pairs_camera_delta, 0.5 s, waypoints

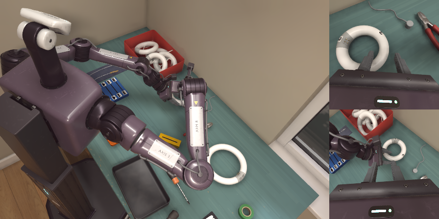R 69 -99 1174, -11 -9 99, 99 10 12, 34. L 64 -55 1386, 61 46 65, 0 81 -58, 52. Base. Camera 1134, 8 -58 -81

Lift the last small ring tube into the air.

R: position x=+0 y=+0 z=+0 | L: position x=+25 y=+18 z=+26 rotation rx=+0.0 ry=+0.0 rz=+0.0 | base forward=+0 left=+0 turn_left=+0.0
